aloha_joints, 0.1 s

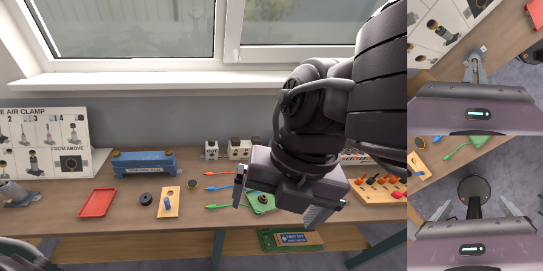R joints 164 23 -114 124 -54 60 -163, 304 -41 282, 0 0 -100, 0 -100 0, 110. L joints -2 120 -47 52 -60 62 33, 237 778 167, 16 -7 -99, -41 -91 0, 9. Torso joints 643. Base. Camera 136 30 549, 76 24 -60, 31 -95 0
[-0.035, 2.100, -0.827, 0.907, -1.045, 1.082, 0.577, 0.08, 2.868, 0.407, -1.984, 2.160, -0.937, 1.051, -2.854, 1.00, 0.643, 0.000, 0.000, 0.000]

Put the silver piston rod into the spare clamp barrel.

[0.002, 2.049, -0.831, 0.922, -1.035, 1.016, 0.584, 0.00, 2.868, 0.407, -1.985, 2.161, -0.937, 1.051, -2.854, 1.00, 0.643, 0.000, 0.000, 0.000]
